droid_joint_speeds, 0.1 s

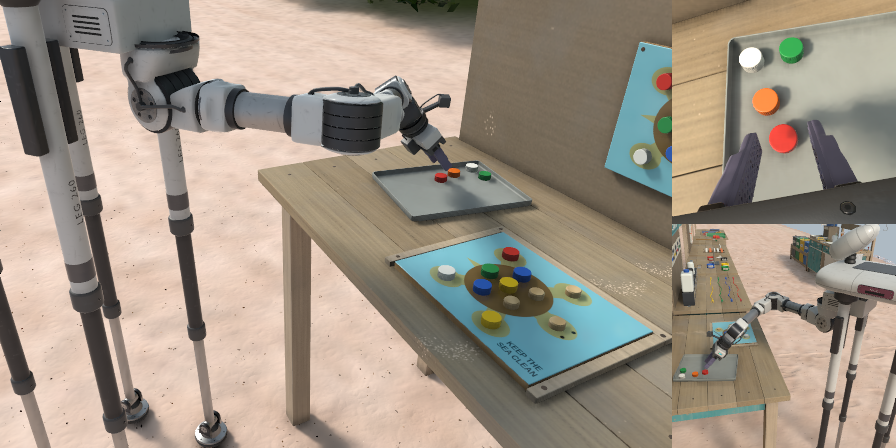R joints 10 93 -98 110 -126 62 67, 671 431 59, 45 45 -77, 71 -70 0, 42. Torso joints 639. Base. Camera 866 -817 570, -30 82 -49, 93 35 3

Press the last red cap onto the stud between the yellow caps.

[-0.02, -0.01, -0.01, -0.02, -0.02, 0.00, 0.01, 0.61, 0.000, 0.000, 0.000, 0.00]
